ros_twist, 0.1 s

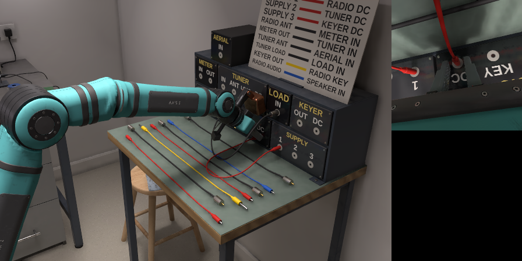R 1023 -90 49, 71 -13 -69, 18 98 0, 27. Camera 15 -841 688, 62 64 -45, 72 -70 -1

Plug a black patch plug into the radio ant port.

twist: {linear: {x: -0.066, y: 0.011, z: 0.186}, angular: {x: 0.00, y: 0.00, z: 0.00}}
gripper: {position: 0.027}
